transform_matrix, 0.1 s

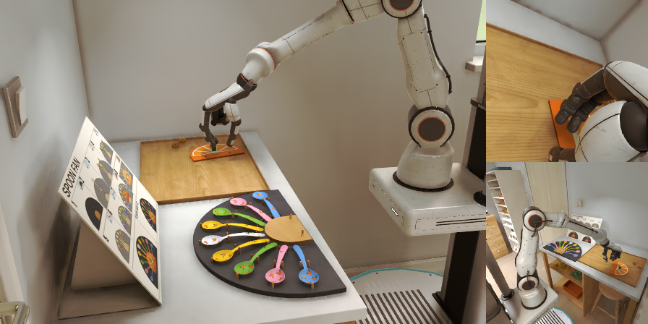R 638 -217 76, 0 1 -100, 92 -40 0, 32, tips 21 40 177, 34 93 178, 9 93 178, -14 58 94, -30 55 84. Base. Camera 732 1252 627, -10 -91 -39, -99 12 -2
matrix: 0.399 0.917 -0.001 0.638 0.917 -0.399 0.007 -0.217 0.006 -0.003 -1.000 0.076; gripper: 0.032; thumb: 0.021 0.040 0.177; index: 0.034 0.093 0.178; middle: 0.009 0.093 0.178; ring: -0.014 0.058 0.094; little: -0.030 0.055 0.084
base: 0.000 0.000 0.000

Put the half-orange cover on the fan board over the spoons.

matrix: 0.469 0.883 0.006 0.650 0.883 -0.469 -0.002 -0.265 0.001 0.006 -1.000 0.071
